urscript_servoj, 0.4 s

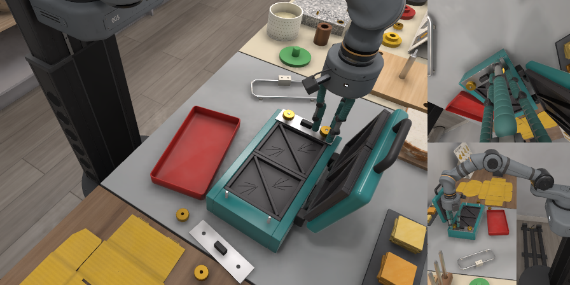R joints 12 -23 62 61 -18 67 -106, 689 64 90, 0 0 -100, 99 15 0, 33. Torso joints 803. Base. Camera 748 -508 647, -35 54 -77, 84 55 1
servoj([0.2019, -0.3984, 1.0867, 1.0617, -0.3144, 1.1640, -1.8425])
rq_move(189)
set_torso([0.803])
set_base([0.000, 0.000, 0.0000])

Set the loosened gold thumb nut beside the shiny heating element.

servoj([0.1400, -0.3197, 1.0700, 1.0998, -0.3077, 1.1353, -0.9240])
